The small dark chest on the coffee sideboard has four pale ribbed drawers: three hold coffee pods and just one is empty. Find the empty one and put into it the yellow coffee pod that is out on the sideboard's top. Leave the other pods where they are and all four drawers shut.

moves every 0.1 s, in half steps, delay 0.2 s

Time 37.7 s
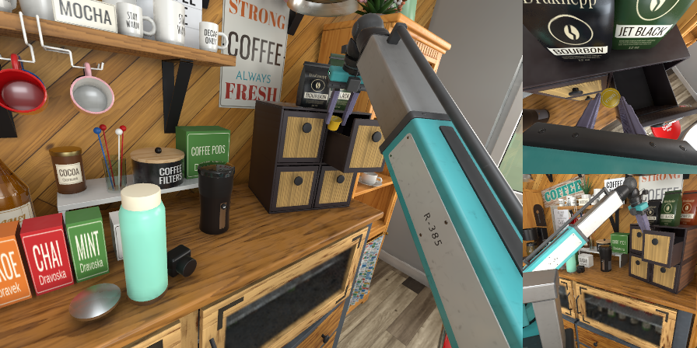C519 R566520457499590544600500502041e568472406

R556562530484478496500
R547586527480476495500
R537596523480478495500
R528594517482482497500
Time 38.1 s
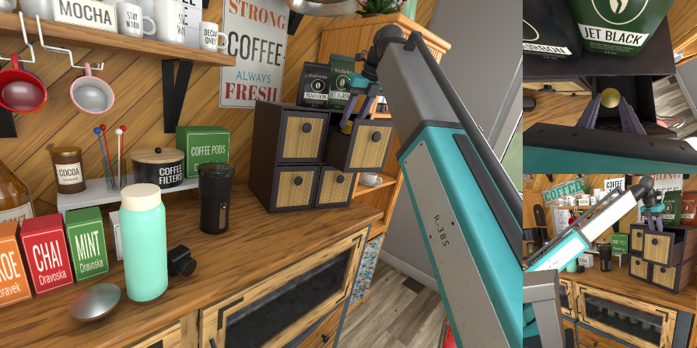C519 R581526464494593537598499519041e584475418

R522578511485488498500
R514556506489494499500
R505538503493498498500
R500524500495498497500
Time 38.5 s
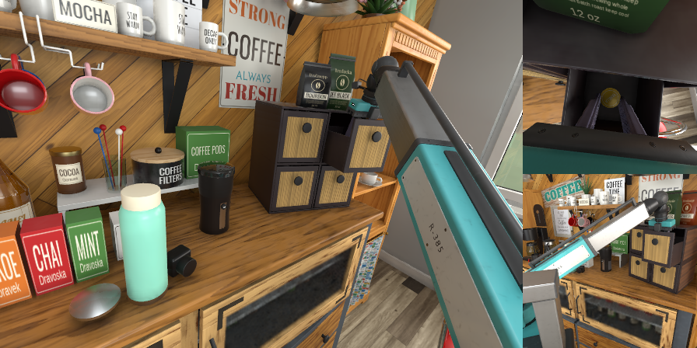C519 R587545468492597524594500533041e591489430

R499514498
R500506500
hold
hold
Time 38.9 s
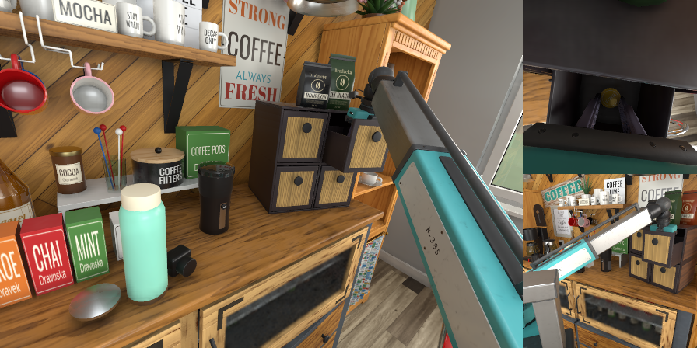C519 R588552469493598520594500535041e591494433

hold
hold
R500498500500500500517
hold
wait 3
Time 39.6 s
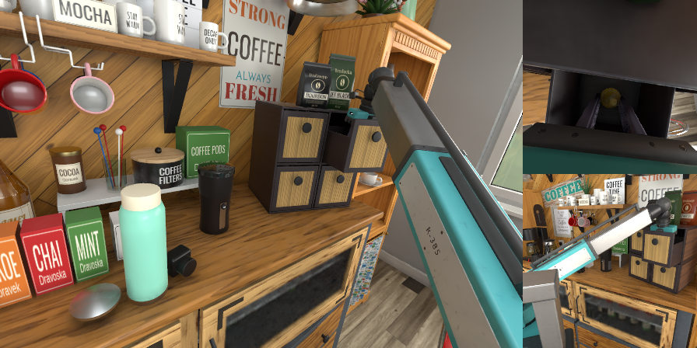C519 R588552469493598520594500534042e591494433

hold
R498488499502500499500
R499470498505500503500
R501444496510500506500
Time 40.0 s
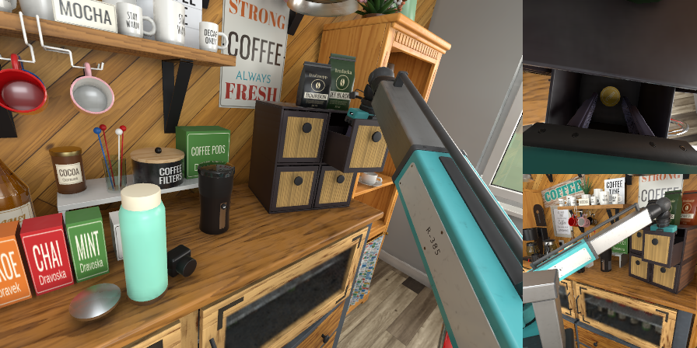C519 R588551469493598520594500534058e591494433

R504422491516500506500
R505406482521500509500
R508400475524500510500
R510402470525500510500
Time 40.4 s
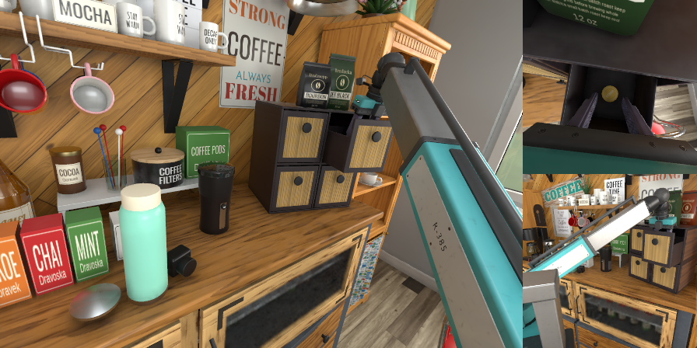C519 R589538467489595529594500535058e593486427

R511404466525500510500
R514414459521500509500
R516430454516500504500
R519456449
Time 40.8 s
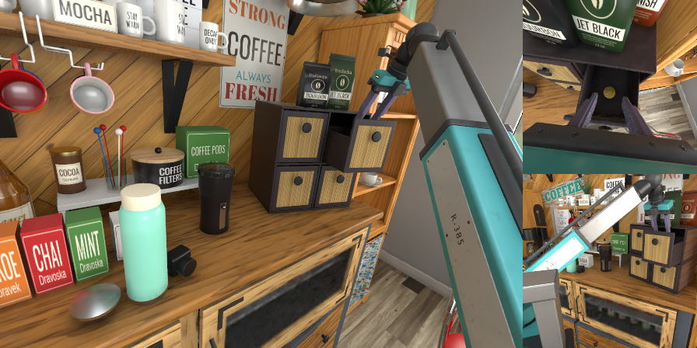C519 R591517460483587545594501535058e599472411

R522486442500502500500
R522514444495502497500
R518534452493500498500
R510546470491500498500
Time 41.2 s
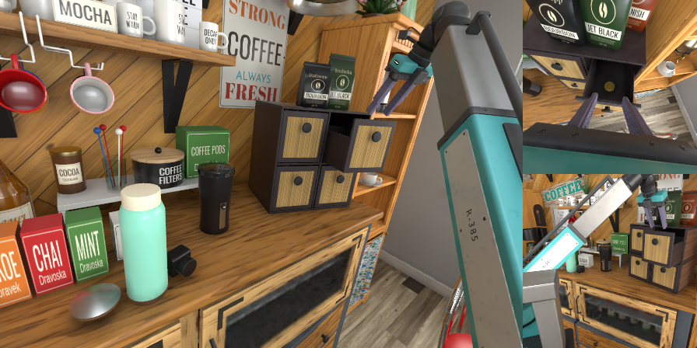C519 R596510449482585550594500534058e603466397

R505554488491500498500
R500546500493500498500
R497532505495500497500
R499516502
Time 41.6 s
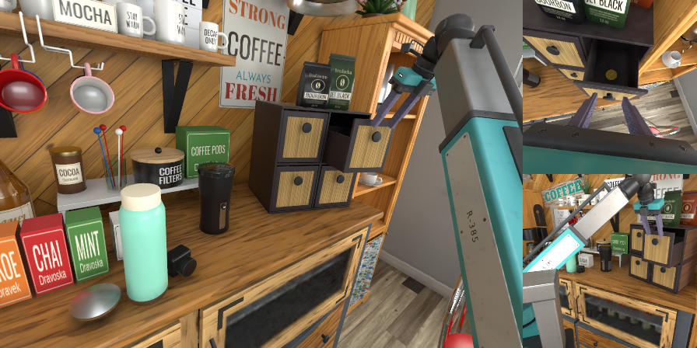C519 R598520443483588545594500534058e605473393

hold
hold
hold
R495500512
R492500523
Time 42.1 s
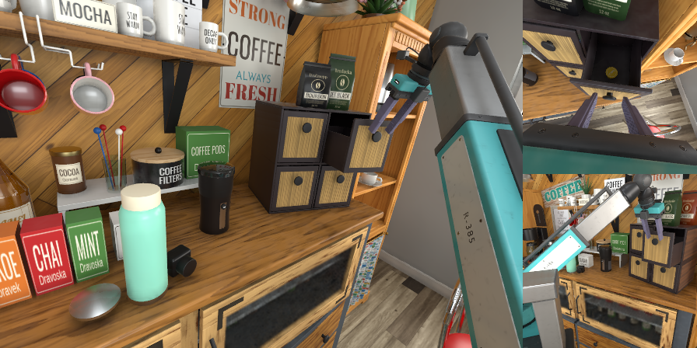C519 R597523444484589543594500534058e604476394

R488500532
R484500540
R476500556
R472500572
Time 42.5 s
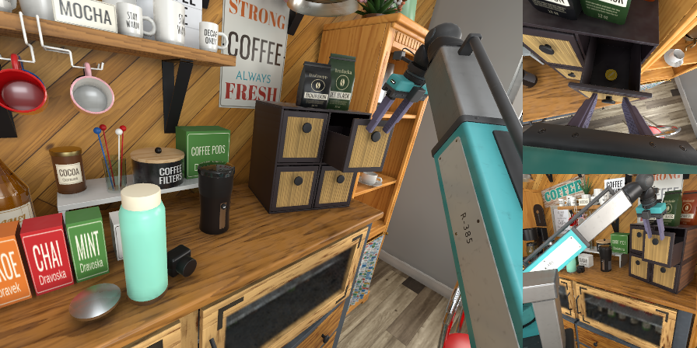C519 R596523447484589543594500534058e603476398

R470500581
R470500579
R475498567
R481500551
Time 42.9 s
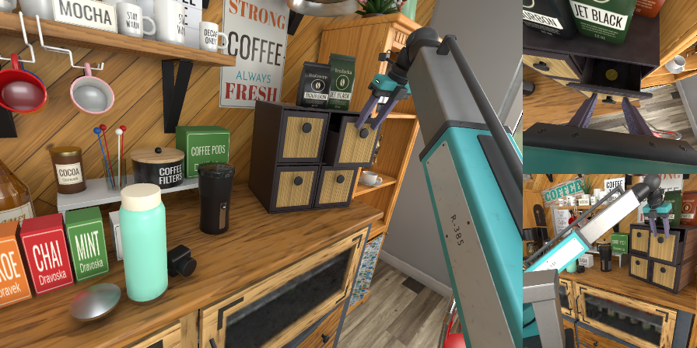C519 R591523461484589543594500534058e599475411

R489500534
R491500521
R494500514
R493500512
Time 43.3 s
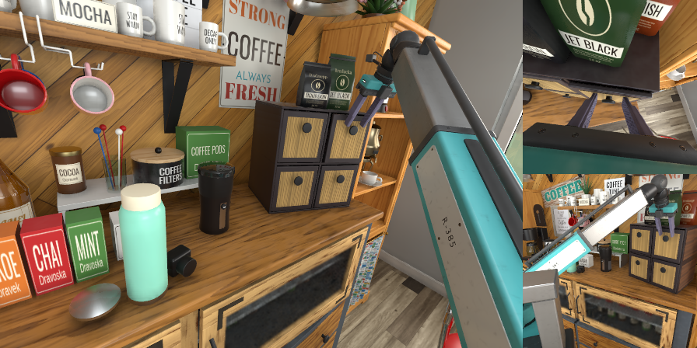C519 R587523473484589543594500534058e595474422

R495500512
R495500512
hold
hold
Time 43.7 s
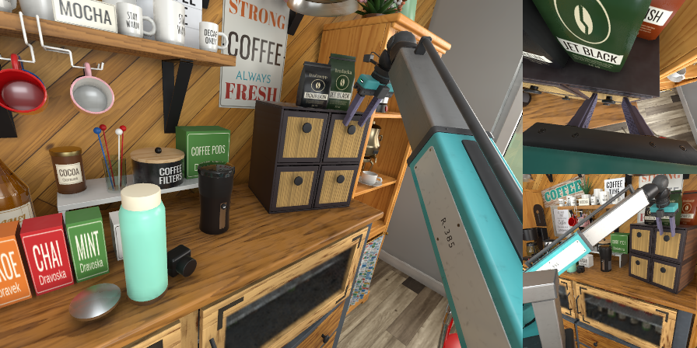C519 R586522475484589543594500534058e595474424

R502502491502500501540
R510502470502500501540
R522502438502500499540
R529498417502500499540
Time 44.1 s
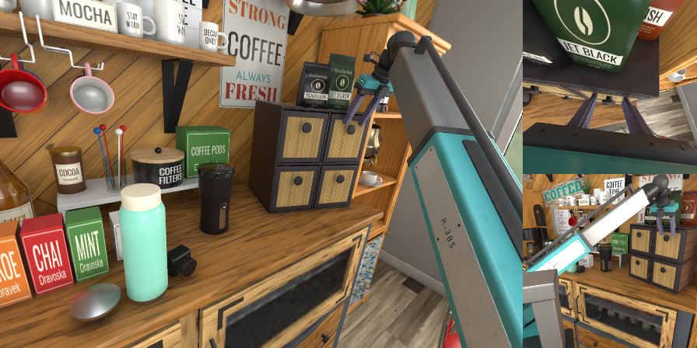C519 R586522474484589543594500534058e595474424

R529500424500500500540
R522502442498500501530
R514500461
R508498477
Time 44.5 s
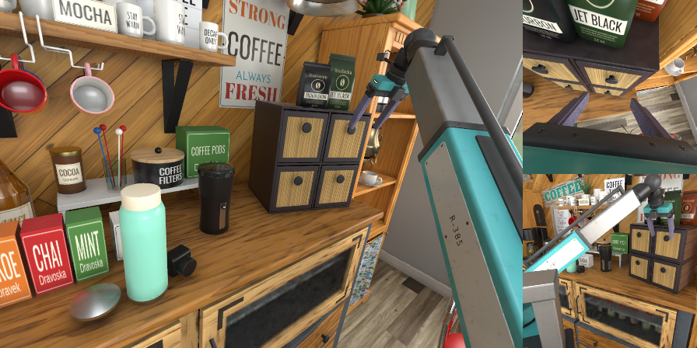C519 R592523460484588544594500534098e599475409

R504500491
hold
R498500501
hold
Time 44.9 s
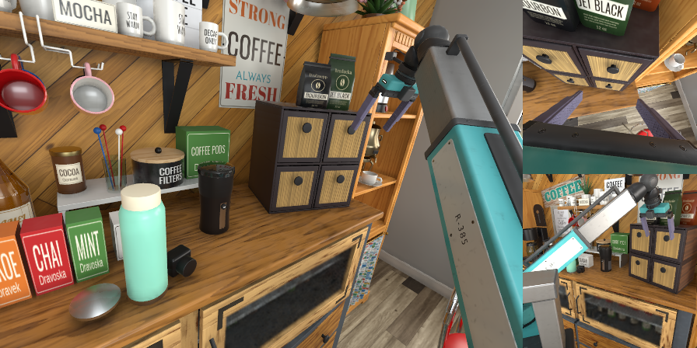C519 R594523454484589543594500534128e601475404

hold
hold
hold
hold
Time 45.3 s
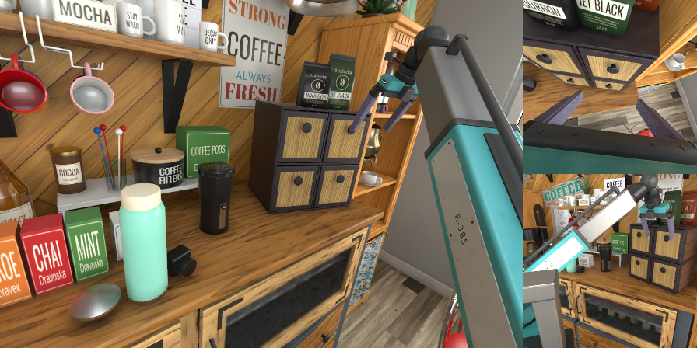C519 R594523454484589543594500534128e601475404

hold
hold
hold
hold
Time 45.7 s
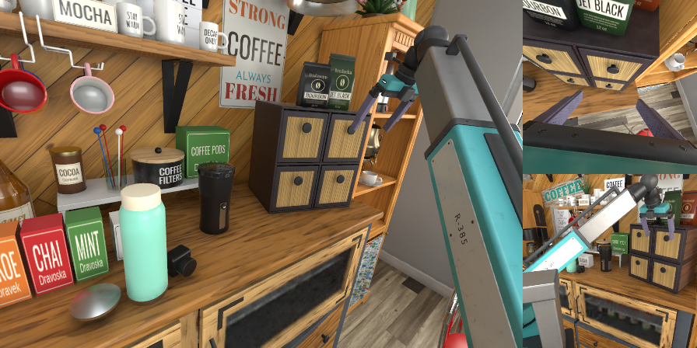C519 R594523454484589543594500534128e601475404

done
